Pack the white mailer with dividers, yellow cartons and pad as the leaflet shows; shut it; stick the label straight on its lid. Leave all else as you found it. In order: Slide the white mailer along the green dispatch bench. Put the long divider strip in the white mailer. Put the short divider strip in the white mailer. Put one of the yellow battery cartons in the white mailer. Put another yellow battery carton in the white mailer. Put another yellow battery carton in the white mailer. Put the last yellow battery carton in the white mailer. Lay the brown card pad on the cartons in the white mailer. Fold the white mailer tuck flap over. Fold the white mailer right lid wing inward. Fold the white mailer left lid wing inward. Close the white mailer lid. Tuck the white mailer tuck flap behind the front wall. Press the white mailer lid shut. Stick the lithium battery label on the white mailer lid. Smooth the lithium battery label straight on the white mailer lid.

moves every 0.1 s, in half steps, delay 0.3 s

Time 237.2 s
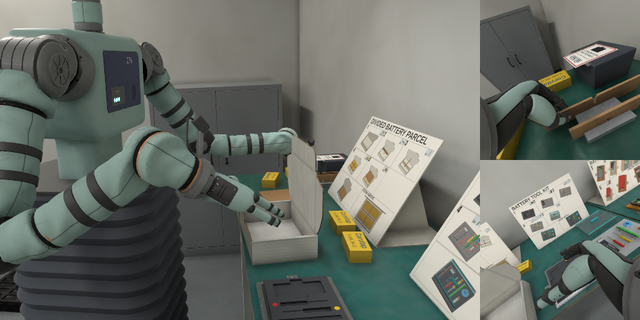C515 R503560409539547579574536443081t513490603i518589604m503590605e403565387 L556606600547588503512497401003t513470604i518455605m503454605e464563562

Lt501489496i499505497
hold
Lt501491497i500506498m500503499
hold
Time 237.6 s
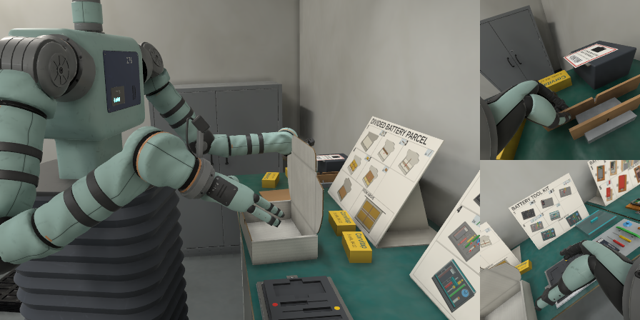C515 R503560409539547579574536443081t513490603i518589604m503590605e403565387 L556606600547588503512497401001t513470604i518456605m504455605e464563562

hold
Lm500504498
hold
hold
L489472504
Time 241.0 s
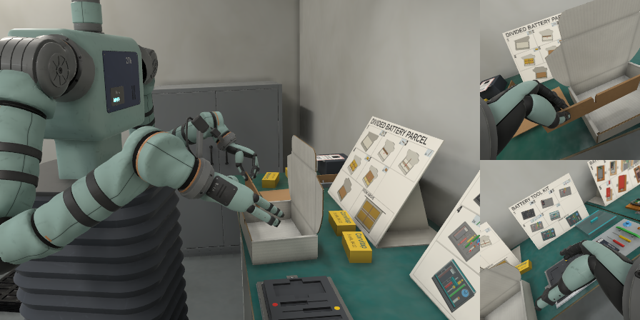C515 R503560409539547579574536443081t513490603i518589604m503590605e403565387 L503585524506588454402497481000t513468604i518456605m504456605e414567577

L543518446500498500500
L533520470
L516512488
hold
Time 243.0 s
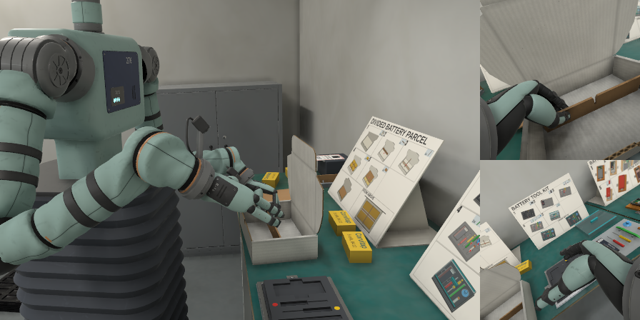C515 R503560409539547579574536443081t513490603i518589604m503590605e403565387 L516607502511587453402503483000t513468604i518456605m503455605e426574561

Lt501494498i499505498
Lt500498500i500502500m500501500
Lt500501500i500499500m500499500
Lt500501500i500499500m500498500
Lt500502500i500498500m500498500
Lt500502500i500497500m500497500
Lt500504500i500496500m500496500
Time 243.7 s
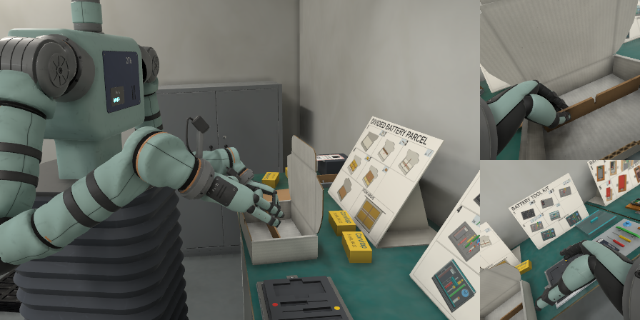C515 R503560409539547579574536443081t513490603i518589604m503590605e403565387 L516607502511587453402503483001t513469604i518456606m503455605e426574561

Li500494500m500495500
Lt500502500i500494500m500496500
Li500496500m500497500
hold
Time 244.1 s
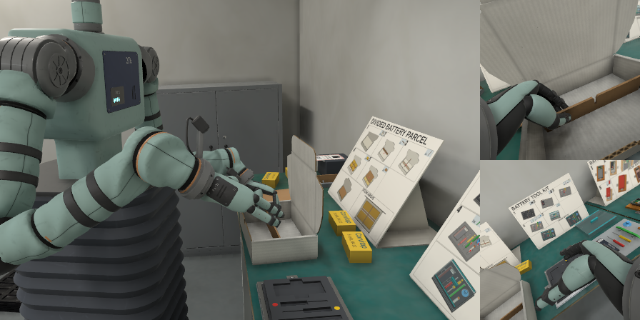C515 R503560409539547579574536443081t513490603i518589604m503590605e403565387 L516607502511587453402503483007t513472604i518453605m503452605e426574561

hold
hold
L499472503t500506500i500494500m500494500
L499446507502502499500e509496511
L499438531507508501500
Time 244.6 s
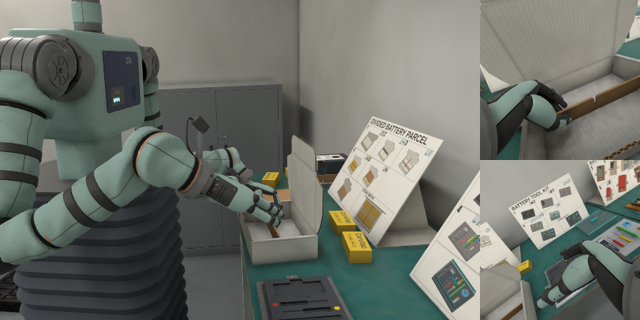C515 R503560409539547579574536443081t513490603i518589604m503590605e403565387 L516607502511587453402503483014t513474604i518447605m503447605e426574561

L497440557513516502500
L495458576517522502500
L496478590522526502500
L496488590521526500500
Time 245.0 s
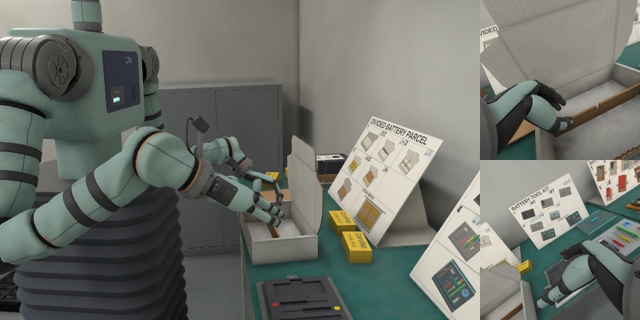C515 R503560408539547579574536443081t513490603i518589604m503590605e403565387 L516598505510589455401503485024t513479604i518442605m503442605e428573564

L496492587521524500500
L494494584522524499500
L494494584521526497500
L494494584520526495500
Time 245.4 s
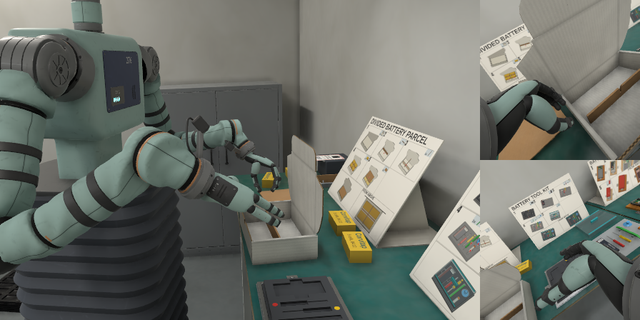C515 R503560409539547579574536443081t513490603i518589604m503590605e403565387 L515592524502595467400504504026t513480604i518441605m503441605e431564583

L494494584520524495500
L494496586520524495500
L493494589519524494500
L493494589518524492500
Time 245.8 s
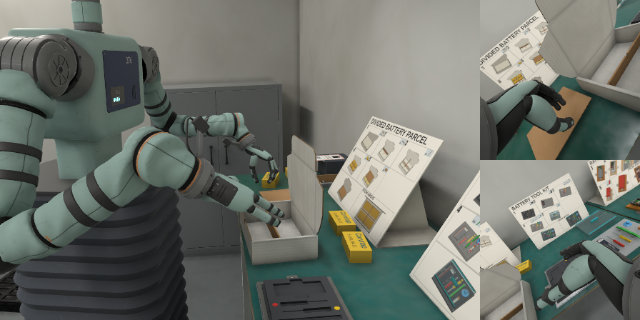C515 R503560409539547579574536443081t513490603i518589604m503590605e403565387 L514591544500599483403504524026t513480604i518441605m503441605e431550599

L493494585518522492500
L494494567513516495500
L497496548509512495500
L498496524505506497500
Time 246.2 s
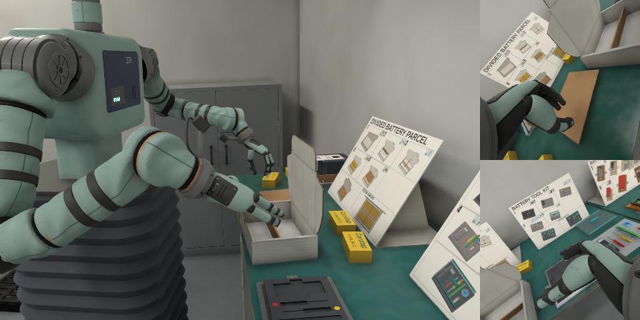C515 R503560409539547579574536443081t513490603i518589604m503590605e403565387 L513591564503600498410503543026t513480604i518441605m503441605e428534611

hold
hold
hold
hold
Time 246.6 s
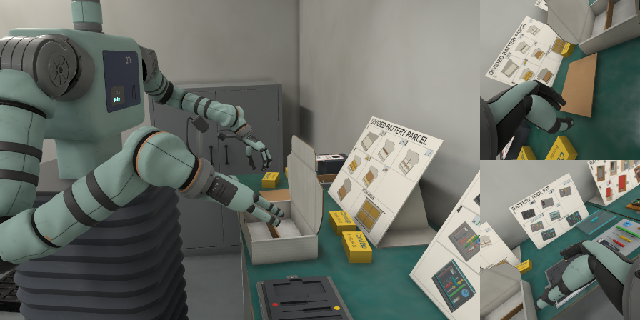C515 R503560409539547579574536443081t513490603i518589604m503590605e403565387 L512590575507600505414503551026t513480604i518441605m503441605e427525615

hold
L497498499
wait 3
B499502497
B497508487
B494516474
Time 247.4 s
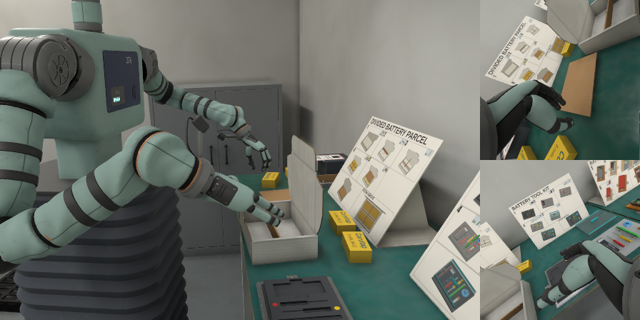C515 R503560409539547579574536443081t513490603i518589604m503590605e403565387 L512591575507600505414503551026t513480604i518441605m503441605e426525615

B490525461
B488532449
B487538440
B485543433
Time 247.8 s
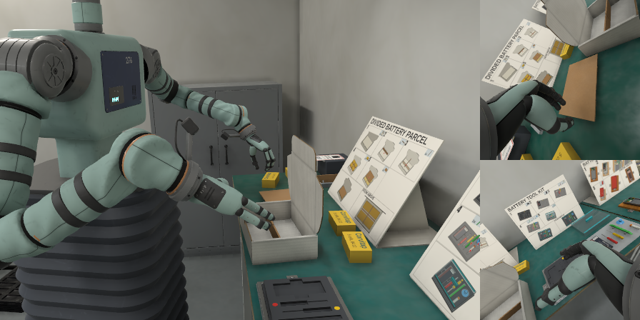C515 R498560408543547577570537439081t513490603i518589604m503590605e398565391 L516590573507600505417503556026t513480604i518441605m503441605e431525618

B484545429
L500498500 B484546428
B485545430
B486542433
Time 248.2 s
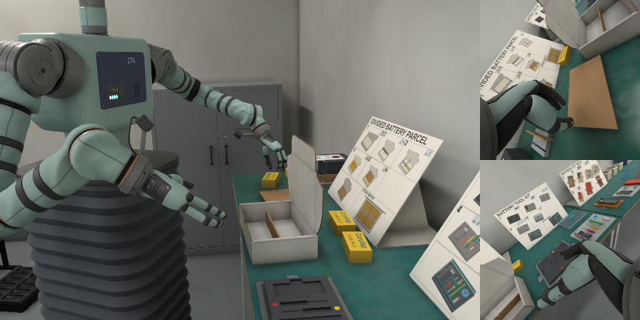C515 R478560412557547567557536426081t513490603i518589604m503590605e378565412 L528590571508600503429503571026t513480604i518441605m503441605e452525629

B487537440
B488532450
B491525462
B494516474
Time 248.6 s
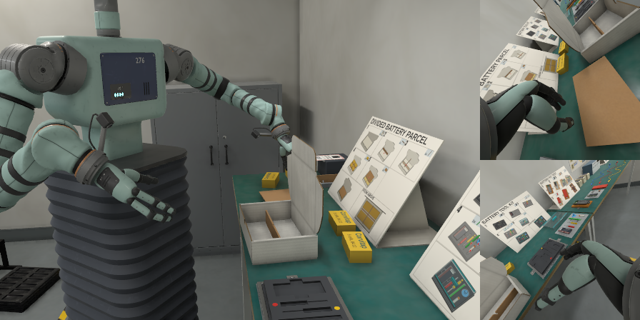C515 R458560420570547553540536416081t513490603i518589604m503590605e360565442 L540591565508600501446503584026t513480604i518441605m503441605e479525638

B497507487
hold
hold
hold
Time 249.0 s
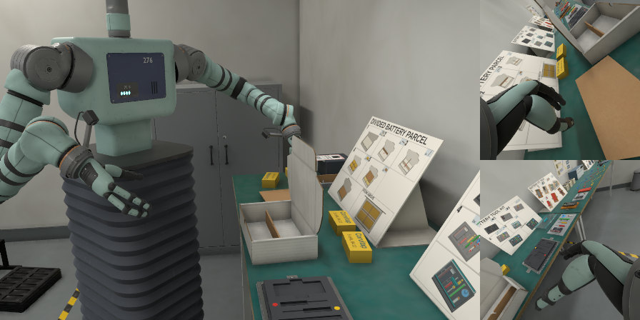C515 R449559426575547546531536412081t513490603i518589604m503590605e353565460 L547591561508600500455503589026t513480604i518441605m503441605e495525640

hold
hold
hold
hold
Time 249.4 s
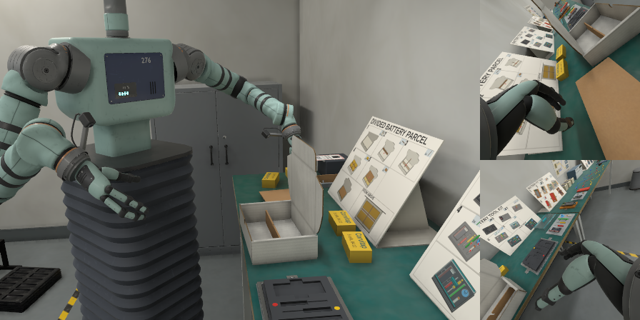C515 R449560424575547546531536412081t513490603i518589604m503590605e352565461 L546590560508600501455503589026t513480604i518441605m503441605e496525640

hold
L509498516503504496500
L522502538505510493500
L531506556505516488500
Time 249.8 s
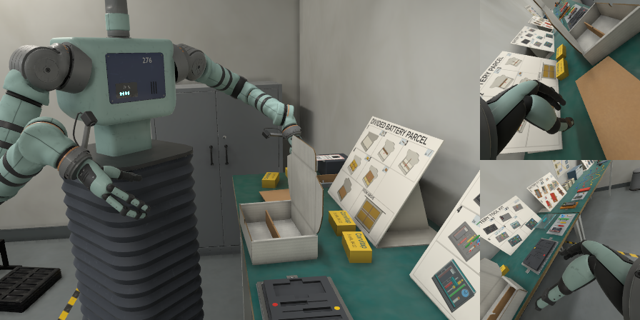C515 R449560425575547546531536412081t513490603i518589604m503590605e352565461 L546591560508600501455503589026t513480604i518441605m503441605e496525640

L536508564506520485500
L540506567506522483500e498478508
L540506567507524480500e484504509
L538506568505522481500
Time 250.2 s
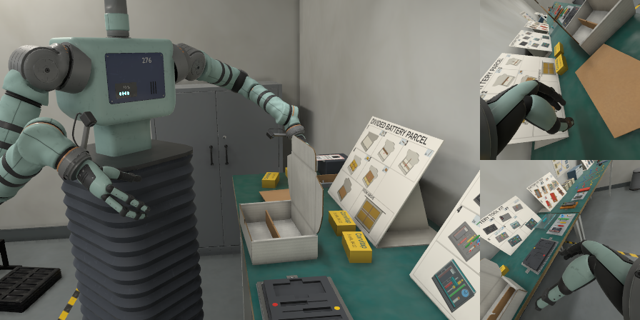C515 R449560425575547546531536412081t513490603i518589604m503590605e352565461 L552592570515599503464503593026t513480604i518441605m503441605e497520641

L535506563505520484500
L528504551504516486500
L520502535504510491500
L510500517
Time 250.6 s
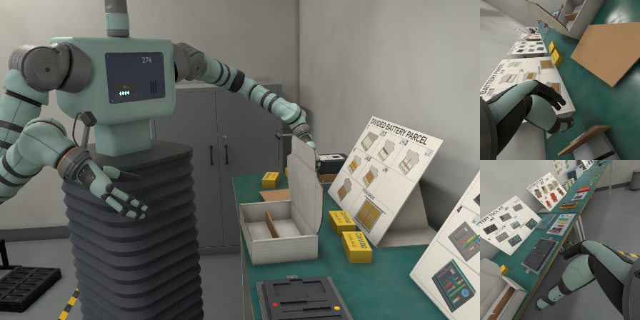C515 R449560425575547546531536412081t513490603i518589604m503590605e352565461 L562594585529596503481503598026t513480604i518441605m503441605e494519643

hold
hold
hold
L498512501t500499500i500503500m500502500
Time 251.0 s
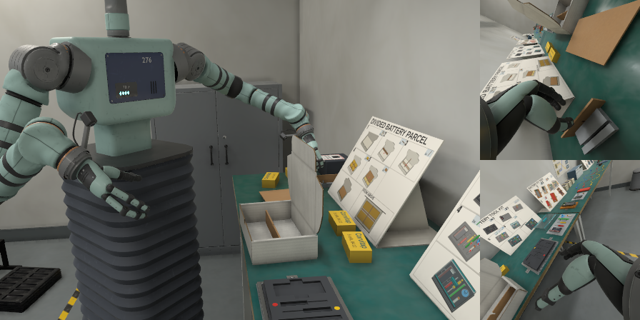C515 R449560425575547546531536412081t513490603i518589604m503590605e352565461 L566595591534594502487502599026t513480604i518441605m503441605e491525643

L499528503t500496500i500505500m500505500
L500534500499502498500
L500534500
L500528500t500499500i500502500m500501500
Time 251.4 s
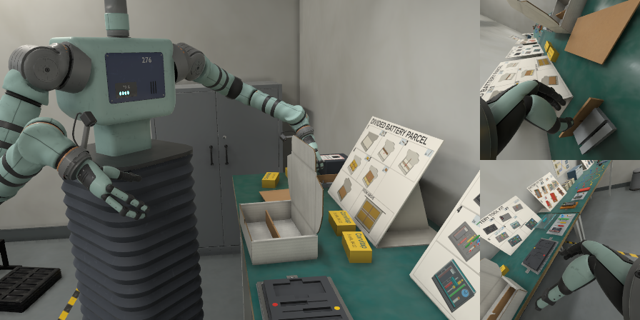C515 R449560425575547546531536412081t513490603i518589604m503590605e352565461 L566597591534594503487502599024t513479604i518443605m503442605e491526643

L498522501t500495499i500505499m500501500
L497510499t500501500i500501500m500499500
Lt500497499i500503499m500502499
Lt499501501i500498500m500500501
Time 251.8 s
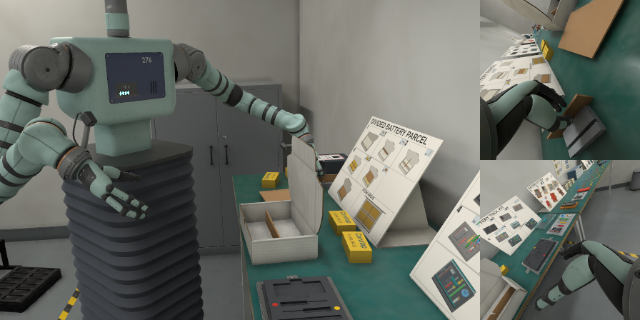C515 R449560425575547546531536412081t513490603i518589604m503590605e352565461 L566605591534594502488503599017t513476604i518447605m503446605e490533639

Lt500498500i500501500m500501500
Lt500501501
Lt500497501i500503501m500505500
Li500504500
Lt500495500i500505500m500505500
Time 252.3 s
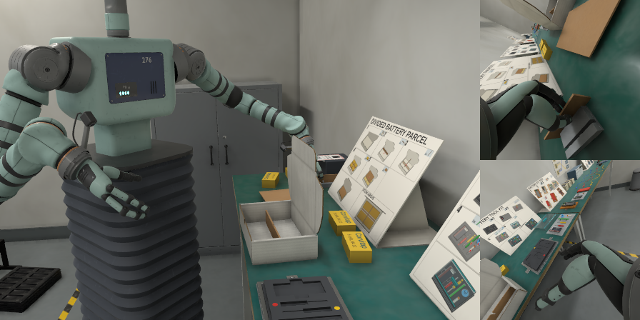C515 R449560425575547546531536412081t513490603i518589604m503590605e352565461 L566606591534594502488502599014t513474604i518449605m503447605e490534639

Lt500494500i500506500m500505500
Lt500494500i500505500m500505500
Lt500495500i500505500m500505500
Lt500497499i500503499m500501499
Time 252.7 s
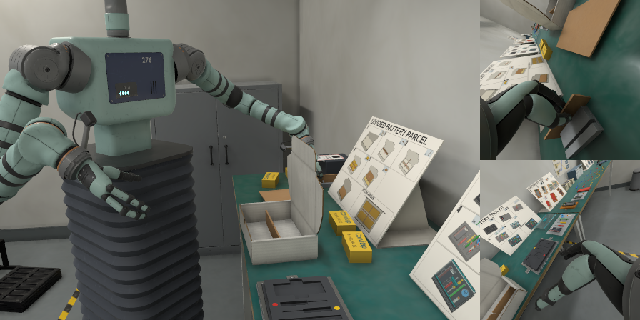C515 R449560425575547546531536412081t513490603i518589604m503590605e352565461 L566606591534594502488502599006t513471605i518453605m503452605e490534639

Lt501492497i499505498m500501499
Lt501488495i499507497m500502498
Lt501488495i499507497m500503498
Lt501488496i499508497m500505498
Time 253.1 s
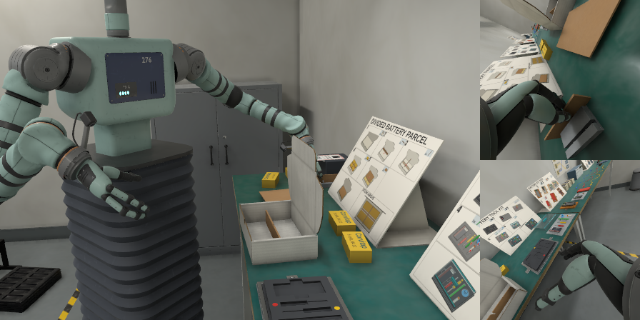C515 R449560425575547546531536412081t513490603i518589604m503590605e352565461 L566606591534594502488502599001t513469605i518456606m503455606e490534639

hold
hold
L486472496m501504498
L470450487501498502500
